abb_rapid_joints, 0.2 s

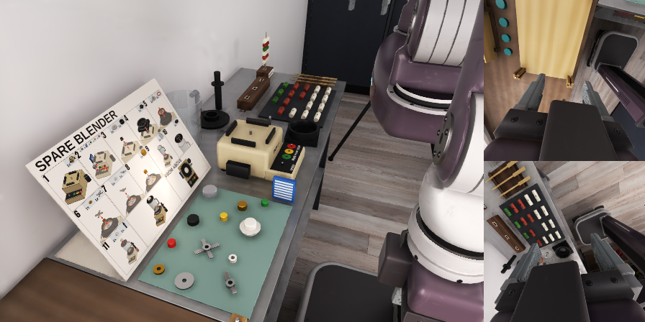R joints 63 8 17 116 0 39 42, 207 -474 371, 0 -1 -100, -97 25 -1, 94. L joints 89 16 35 98 0 31 -89, 67 547 281, 0 0 -100, 0 -100 0, 69. Torso joints 830. Base. Camera 156 784 632, 29 -76 -58, -93 -35 -1
T_ROB_R: MoveAbsJ [62.7,8.0,16.8,115.6,0.0,39.2,41.7], vmax, fine, tool0;
T_ROB_R: g_MoveTo 94.0;
T_ROB_L: MoveAbsJ [88.8,15.7,35.4,97.8,0.0,31.1,-88.8], vmax, fine, tool0;
T_ROB_L: g_MoveTo 69.0;
Set_torso [830.0];
Set_base [0.0,0.0,0.0];

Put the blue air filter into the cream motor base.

T_ROB_L: MoveAbsJ [88.1,15.0,36.1,99.0,0.0,30.0,-88.6], vmax, fine, tool0;
